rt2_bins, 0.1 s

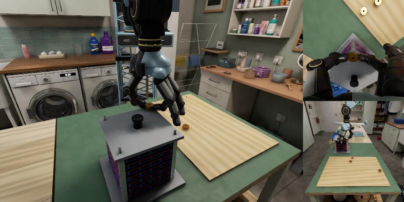R 778 46 175, -1 0 -100, 45 89 0, 22, tips 0 -25 157, 30 94 176, 0 20 159, -30 95 176. Base. Camera 1213 17 413, -89 7 -44, 7 100 1

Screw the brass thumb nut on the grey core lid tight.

0 128 129 128 128 128 135 241 128 126 128 128 128 128 128 131 129 128 128 128 128 128 128
